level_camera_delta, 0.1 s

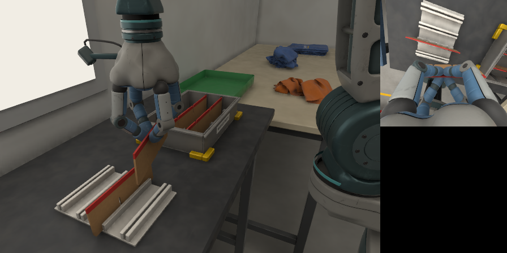R -70 210 395, 0 100 0, 82 0 58, 5, tips 0 -12 152, 11 0 152, 0 11 152, -11 0 151. Camera 357, 0 44 90, 100 1 0

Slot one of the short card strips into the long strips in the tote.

R514497555500466500495t500510494i478500484m500479486r520500486
